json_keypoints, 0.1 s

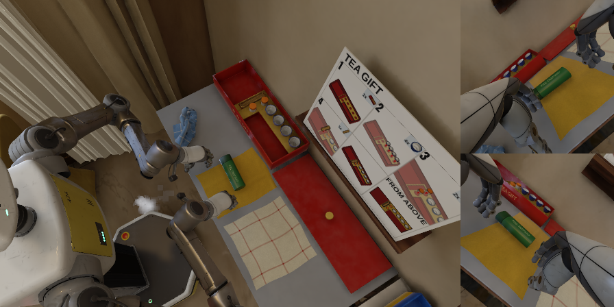R 482 -76 71, 0 0 -100, 99 11 0, 28, tips 15 28 134, 25 72 136, 6 72 135, -12 73 132. L 485 107 77, 0 1 -100, -99 11 0, 69, tips 9 10 133, 24 -74 136, 6 -75 135, -11 -76 132. Base. Camera 448 -347 1169, 14 37 -92, 88 -48 -6
{"right": {"points": [482.0, -76.5, 191.4, 458.7, -78.6, 71.4, 506.0, -73.6, 71.5], "thumb": [14.9, 28.3, 134.3], "index": [25.1, 72.1, 135.6], "middle": [6.4, 72.0, 135.3], "ring": [-11.5, 72.8, 131.7]}, "left": {"points": [484.7, 106.6, 196.7, 440.9, 112.0, 76.7, 528.9, 102.6, 76.7], "thumb": [8.8, 9.9, 132.8], "index": [24.4, -74.4, 135.6], "middle": [6.3, -75.3, 135.3], "ring": [-11.1, -75.5, 131.7]}, "base": [0.0, 0.0, 0.000]}

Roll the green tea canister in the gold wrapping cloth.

{"right": {"points": [474.1, -81.6, 178.6, 450.7, -83.8, 58.6, 497.5, -78.8, 58.6], "thumb": [14.9, 29.0, 133.9], "index": [25.0, 72.4, 135.2], "middle": [6.4, 72.3, 135.2], "ring": [-11.5, 73.6, 131.8]}, "left": {"points": [478.2, 94.2, 183.5, 437.2, 99.0, 63.5, 519.1, 90.7, 63.4], "thumb": [9.3, 2.4, 134.4], "index": [24.4, -73.9, 135.5], "middle": [6.3, -74.2, 135.3], "ring": [-11.1, -73.1, 131.8]}, "base": [-0.1, -0.1, 0.000]}
